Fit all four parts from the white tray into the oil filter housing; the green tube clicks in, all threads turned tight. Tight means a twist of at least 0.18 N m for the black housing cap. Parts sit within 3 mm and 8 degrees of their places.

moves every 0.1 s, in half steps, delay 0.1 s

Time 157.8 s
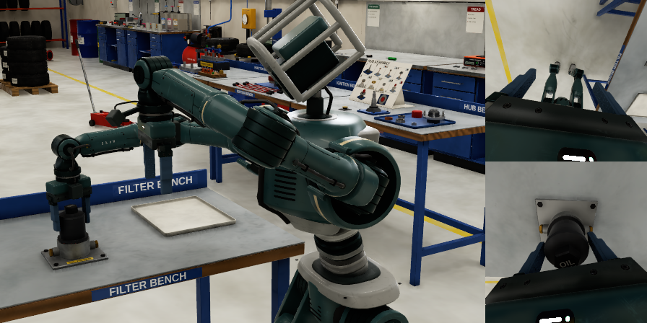C514 R384653677500600500572500569077e450596712 L457594564500600500463500593110e507558512

R499500498500500500460
R499500498500502500490
R499500498500528500490
R499500498500568500490
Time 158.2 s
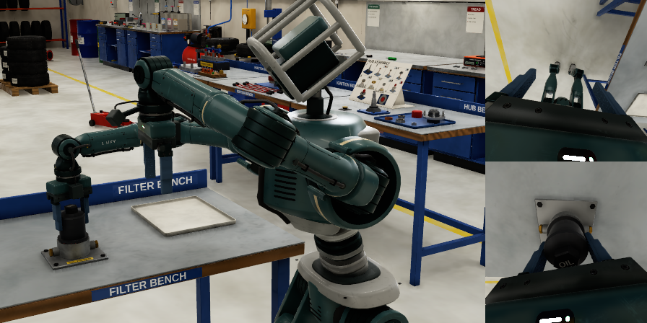C514 R384653677500600500572500569068e450596712 L457594564500600500463500593110e507558512

R499500498501594502500
R499500498501604502500
R499500498501606502500
R499500498501604502500
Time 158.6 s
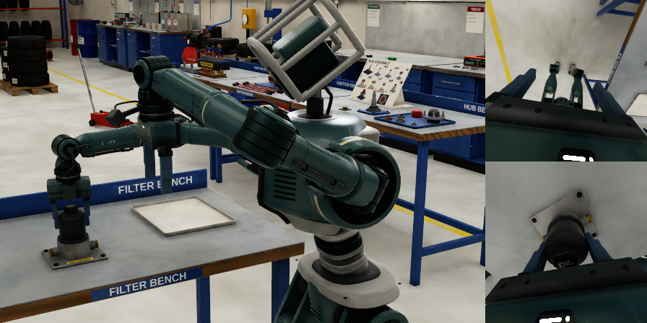C514 R384653677500600500599500516068e450596712 L457594564500600500463500593110e507558512

R499500498501602502500
R499500498502604503500
R500500500504604503500
R500500500504604503500e501492502
